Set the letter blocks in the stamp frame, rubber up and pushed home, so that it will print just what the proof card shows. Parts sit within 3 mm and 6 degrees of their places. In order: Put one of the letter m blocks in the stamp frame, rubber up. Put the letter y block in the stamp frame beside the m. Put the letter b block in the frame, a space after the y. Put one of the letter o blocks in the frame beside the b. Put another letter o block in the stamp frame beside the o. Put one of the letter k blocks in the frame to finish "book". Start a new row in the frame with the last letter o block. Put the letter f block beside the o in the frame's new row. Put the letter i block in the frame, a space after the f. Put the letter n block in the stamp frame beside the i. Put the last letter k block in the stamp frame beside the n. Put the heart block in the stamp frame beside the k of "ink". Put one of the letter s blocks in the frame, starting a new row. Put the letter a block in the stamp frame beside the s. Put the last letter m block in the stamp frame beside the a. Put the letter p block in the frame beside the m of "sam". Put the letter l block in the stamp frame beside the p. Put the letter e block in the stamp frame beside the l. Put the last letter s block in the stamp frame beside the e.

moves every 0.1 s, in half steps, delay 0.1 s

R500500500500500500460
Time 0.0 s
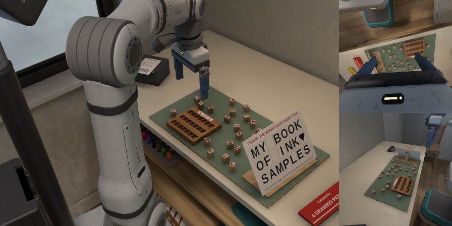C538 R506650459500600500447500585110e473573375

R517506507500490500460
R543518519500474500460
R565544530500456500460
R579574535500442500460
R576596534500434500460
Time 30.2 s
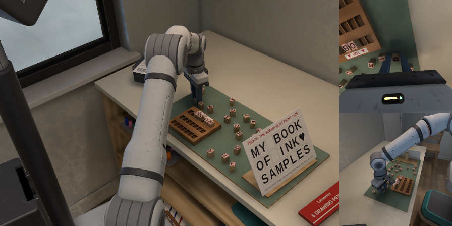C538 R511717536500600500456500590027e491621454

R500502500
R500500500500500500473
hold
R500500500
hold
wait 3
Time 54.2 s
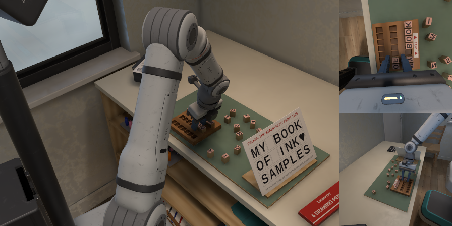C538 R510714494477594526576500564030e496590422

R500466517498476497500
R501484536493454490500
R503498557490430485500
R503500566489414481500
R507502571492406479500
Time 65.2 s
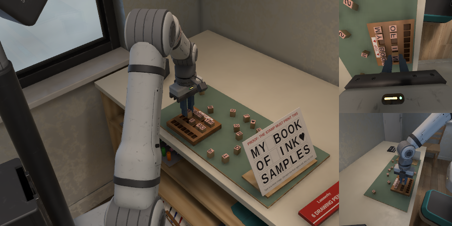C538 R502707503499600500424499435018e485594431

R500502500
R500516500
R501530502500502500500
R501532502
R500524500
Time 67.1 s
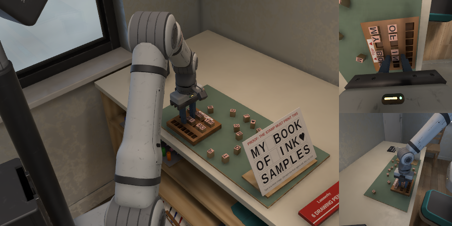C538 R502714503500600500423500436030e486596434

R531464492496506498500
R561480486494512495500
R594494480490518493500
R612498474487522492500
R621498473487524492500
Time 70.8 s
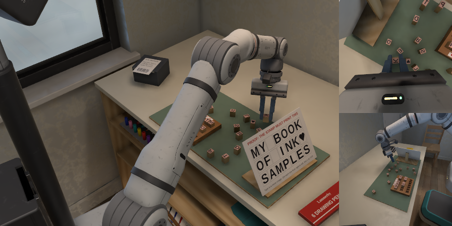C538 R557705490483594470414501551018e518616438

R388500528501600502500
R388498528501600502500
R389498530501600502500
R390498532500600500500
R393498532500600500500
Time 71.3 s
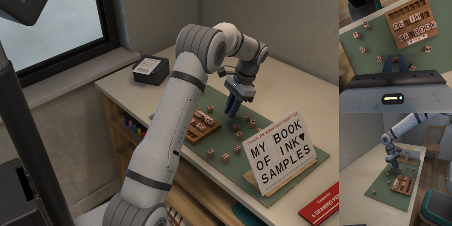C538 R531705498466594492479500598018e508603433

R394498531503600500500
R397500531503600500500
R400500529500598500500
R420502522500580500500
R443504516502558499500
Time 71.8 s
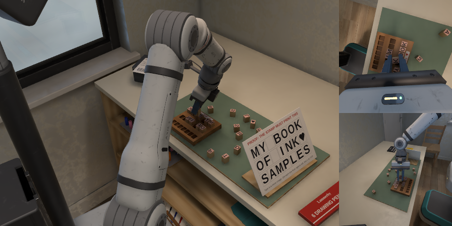C538 R504706506473594521562500578018e492592426

R471504508501532502500
hold
R500500500
hold
hold
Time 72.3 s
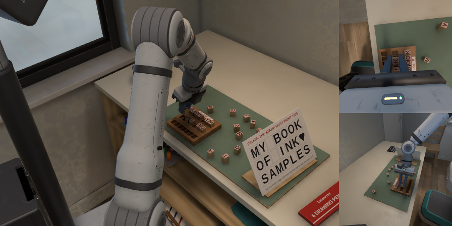C538 R499706508477594527577500564018e489591426

hold
R500516500499500498500
R498532501499502498500
R498534501
R500522500
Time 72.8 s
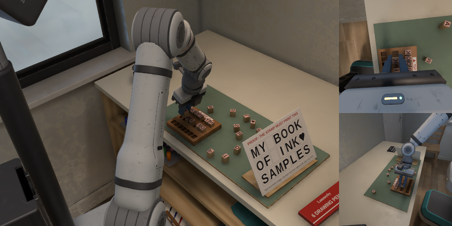C538 R498711508478594526577500564018e490593428

R500518497
R499520498
R500514500
hold
hold
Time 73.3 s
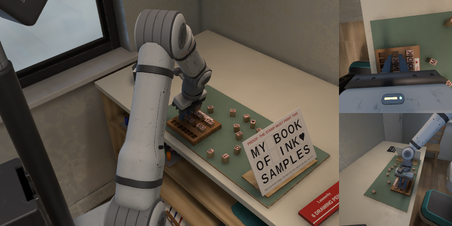C538 R498714508478594527577500564018e491594430

R500502500499500498512
R500500500
R500500500500500500500
hold
hold
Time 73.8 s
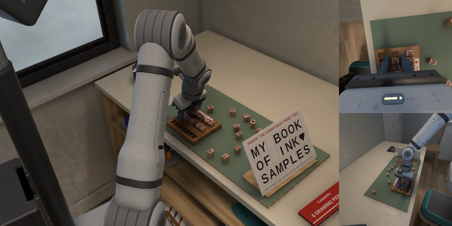C538 R498714508478594527577500564030e490594430

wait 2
R500480500
R504462499500498500500
R533464494495490496500
R567480487491482491500
R602494481486474488500
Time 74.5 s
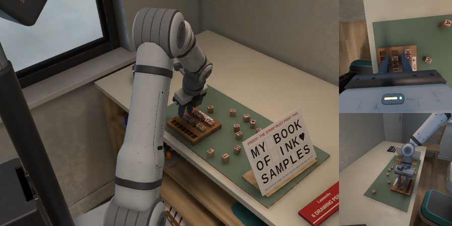C538 R503708507479595524574500567030e492593427

R621498477487466485500
R633500476486464483500
R637504476486464480500
R637506476487462478500
R631508478489464478500
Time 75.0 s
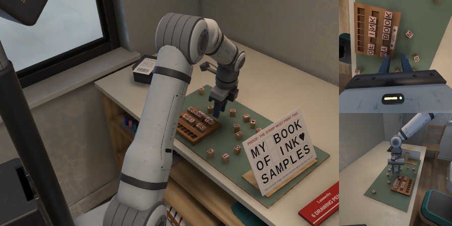C538 R536708501489599507550500586030e506600430

R608514482492470481500
R580516488495478486500
R543512494
R513504498499496496500
hold
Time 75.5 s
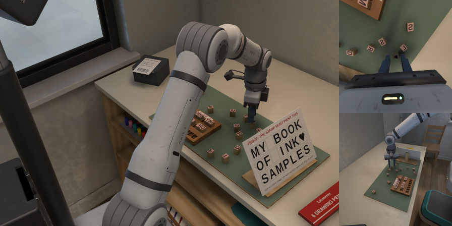C538 R557711497500600500532500595030e512605432

R498498501
R500502500
R500514500
R500526500
R500528500
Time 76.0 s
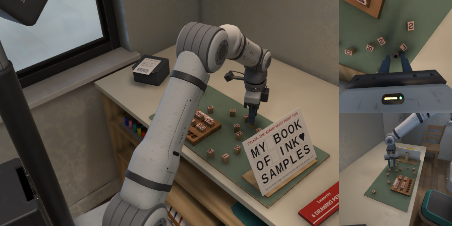C538 R557713497500600500532500595030e513606433

R499522498500500500470
R499512498
R500506500
hold
hold
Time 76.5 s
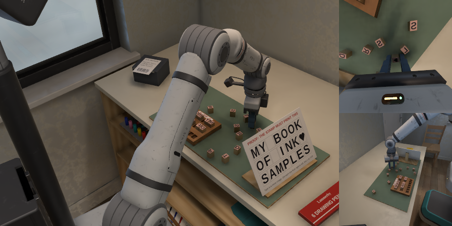C538 R557717497500600500532500595019e514607434

hold
hold
hold
R500470500
R496442501
R472440505500508500500
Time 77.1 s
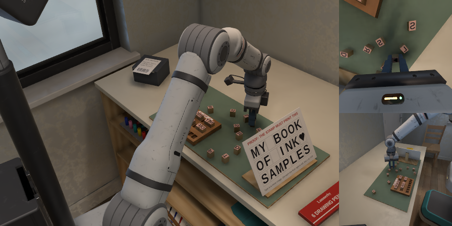C538 R557711497500600500532500595018e512605432

R442460512500514500500
R413480520500522500500
R395490521500526500500
R389496523500528500500
R387498524501528502500
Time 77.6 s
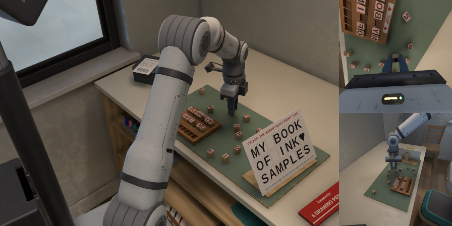C538 R532706503501600500552499585018e500598431

R387500524500530503500
R387500524500530503500
R387500524500528500500
R390502522500526500500
R410504518500522500500
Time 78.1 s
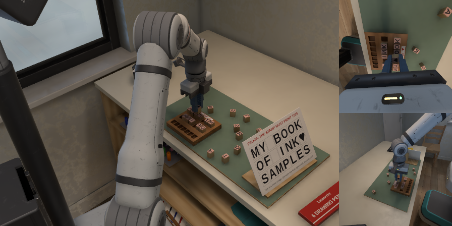C538 R502706509501600500572500569018e486597434

R436506514501518502500
R466504507
hold
hold
hold
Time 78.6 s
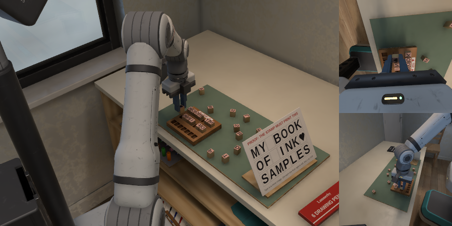C538 R496707510500600500576500565018e482597435

hold
R502508499
R503518498
R504522499
R502518499
R500514500
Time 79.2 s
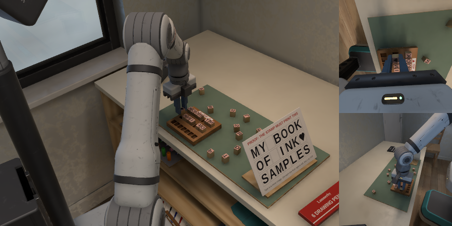C538 R497710510500600500576500565018e483598436

R500514500
R500518500
R499522498
hold
R500506500
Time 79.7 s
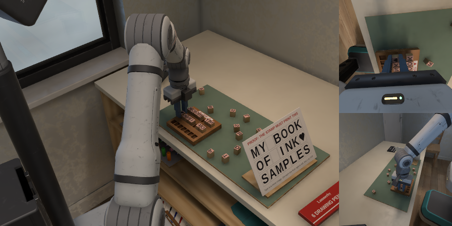C538 R497714510500600500576500565018e483600438

hold
hold
R500502500500500500512
R500500500
hold
hold
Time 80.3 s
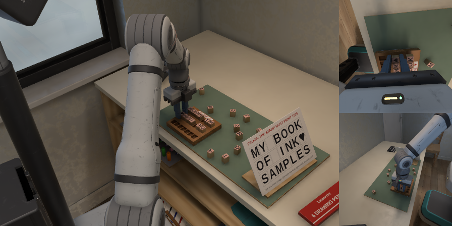C538 R497715510500600500576500565030e483600438

hold
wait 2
R500480500
R506462498500502500500
R526464489500510500500
R552482480500522500500
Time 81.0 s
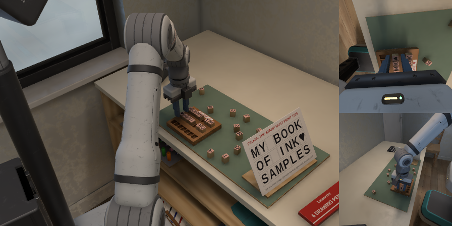C538 R497710510500600501577500564030e484597435

R581494472500532500500
R599496464500538500500
R607498461500542500500
R607500461499544498500
R607504461499542498500
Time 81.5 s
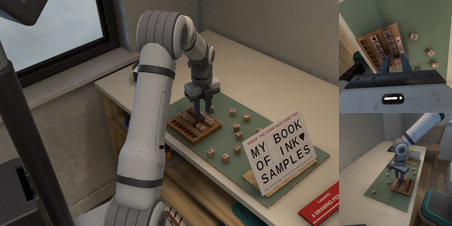C538 R524708500500600500595500532030e495596430

R604510463500540500500
R586514468500534500500
R561514476499524498500
R531508488499512498500
R512502496
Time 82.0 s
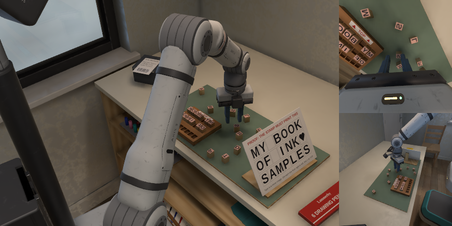C538 R542711493500600500600500507030e505598428

hold
R498500501500500500500
R497504500
R499516498
R502528499
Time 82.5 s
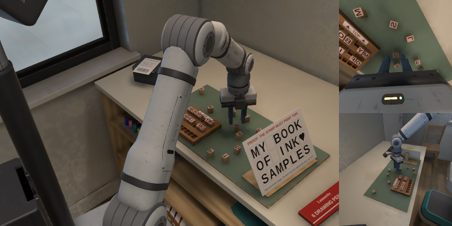C538 R543712493500600500600500506030e505599429

R502528499500502500500
R502522499500502500470
R500512500
R500506500
hold
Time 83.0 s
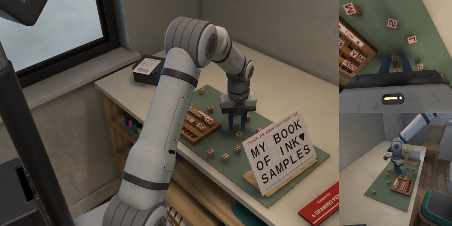C538 R543717493500600500600500505021e506601431

hold
hold
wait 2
R500470500
R498442501500496500500
R492438499500474500500
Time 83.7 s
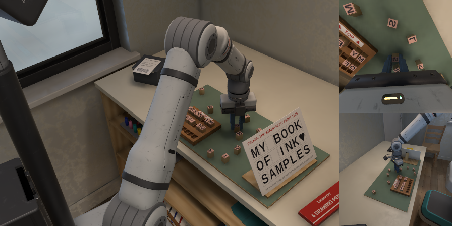C538 R543711493500600500600500506018e505598428

R482458496500448500500
R474478491500424500500
R469490490500408500500
R466496490500400500500
R466500490500398500500
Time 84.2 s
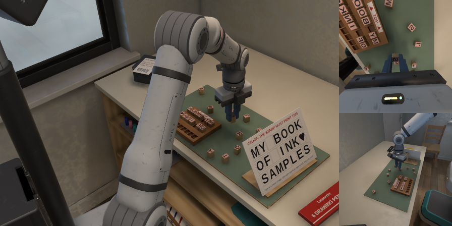C538 R537706491500600500579500562018e500594425

R466500490500398500500
R466500490500398500500
R466500490498398501500
R466498490498398501500
R466498490500398500500
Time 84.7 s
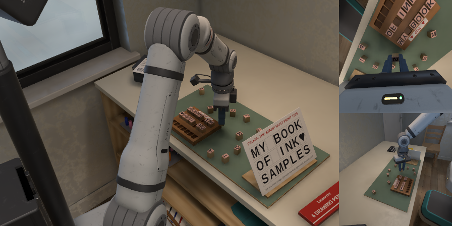C538 R528706488500600500497500600018e496591422

R466500490500398500500
R466500490500398500500
R467500492500398500500
R467498492500398500500
R466498490500398500500
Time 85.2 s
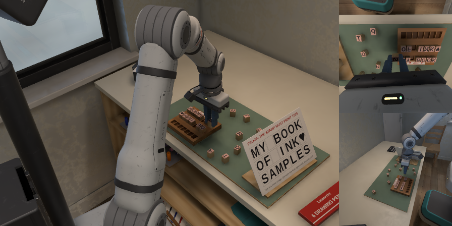C538 R518706486500600500413500549018e491588420

R466500490500398500500
R466500490500398500500
R466500490500398500500
R467502489500402500500
R473504493500418500500
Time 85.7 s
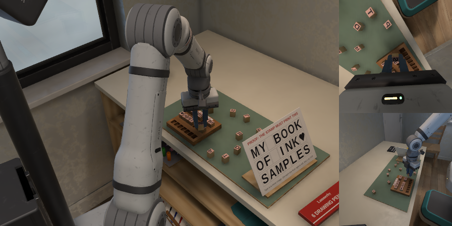C538 R510706483500600500405500468018e487586418

R479506495498440501500
R490504497498468501500
R497500500500488500500
hold
R500500500
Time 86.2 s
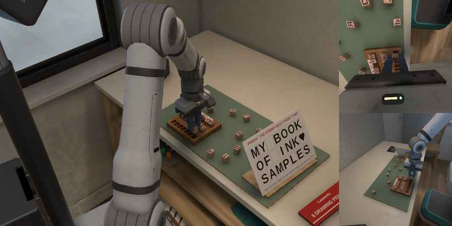C538 R507707483500600500424500435018e486586418

R500502500
R499510498
R496518498500498500500
R496522498
R499518498
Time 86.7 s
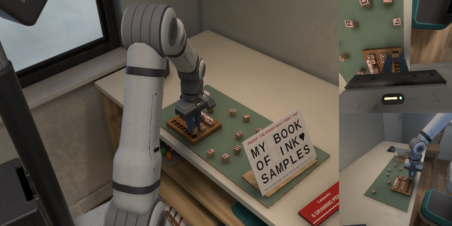C538 R506709482500600500424500435018e486587419

R500516500
R500516500
R500518500
R500520500
R499514498
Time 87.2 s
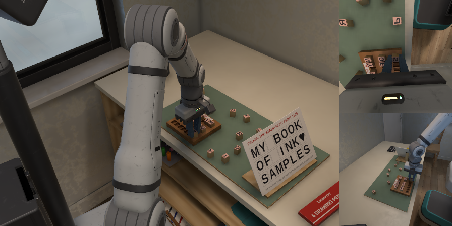C538 R506714482500600500424500435018e487589422

hold
hold
R499502498500500500512
R500500500
hold
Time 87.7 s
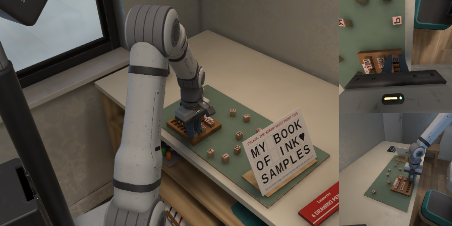C538 R506715482500600500424500435024e487589422

hold
hold
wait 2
R500480500
R501462504
R504464529500504500500
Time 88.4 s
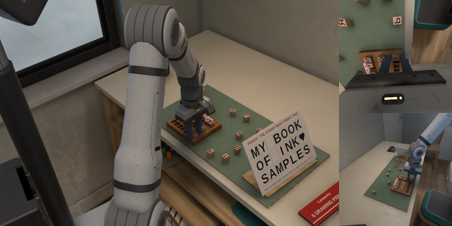C538 R507710483500600501424501435030e487587420

R508482563498510501500
R511494598498516501500
R515498617500520500500
R515500624502522499500
R514502627500524500500
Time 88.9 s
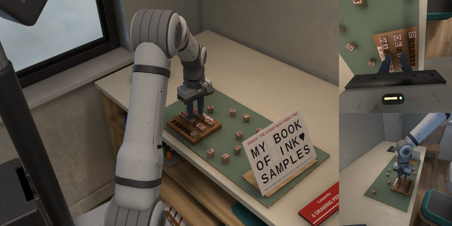C538 R510708508500600500416500446030e489598434

R514502627500522500500
R516502626502522499500
R516506626503522500500
R515508622503522500500
R512514600502518499500
